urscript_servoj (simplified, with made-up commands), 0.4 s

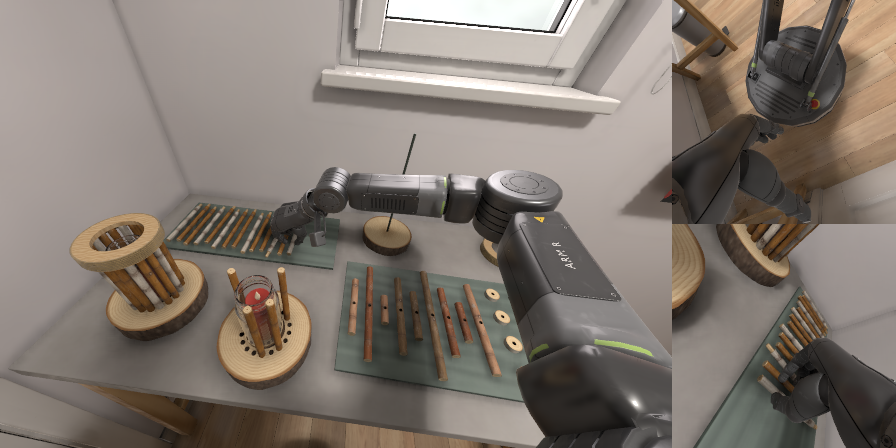R joints 104 42 -102 93 85 -41 -13, 601 -136 821, 23 -12 -97, 47 88 0, 7, tips 15 31 124, 15 62 126, 6 43 74, -10 40 66, -21 39 60. L joints 12 62 -43 138 51 -85 -54, 220 262 639, 16 45 -88, 38 79 48, 96, tips 15 12 123, 21 -106 124, 4 -106 125, -13 -107 122, -28 -104 102. Torso joints 180. Base. Head -24 32. Camera 159 -36 1270, 67 -35 -65, -40 -91 7
right: servoj([1.8091, 0.7345, -1.7863, 1.6237, 1.4890, -0.7210, -0.2215])
right: rq_move(237)
right: set_thumb([0.015, 0.031, 0.124])
right: set_index([0.015, 0.062, 0.126])
right: set_middle([0.006, 0.043, 0.074])
right: set_ring([-0.010, 0.040, 0.066])
right: set_little([-0.021, 0.039, 0.060])
left: servoj([0.2110, 1.0799, -0.7472, 2.4031, 0.8848, -1.4868, -0.9438])
left: rq_move(0)
left: set_thumb([0.015, 0.012, 0.123])
left: set_index([0.021, -0.106, 0.124])
left: set_middle([0.004, -0.106, 0.125])
left: set_ring([-0.013, -0.107, 0.122])
left: set_little([-0.028, -0.104, 0.102])
set_torso([0.180])
set_base([0.000, 0.000, 0.0000])
set_head([-0.4231, 0.5577])

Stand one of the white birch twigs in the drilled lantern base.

right: servoj([1.8001, 0.7384, -1.8170, 1.6378, 1.4610, -0.6855, -0.1979])
right: rq_move(235)
left: servoj([0.2100, 1.0785, -0.7485, 2.4000, 0.8835, -1.4855, -0.9454])
set_torso([0.181])
set_base([0.000, 0.000, -0.0001])
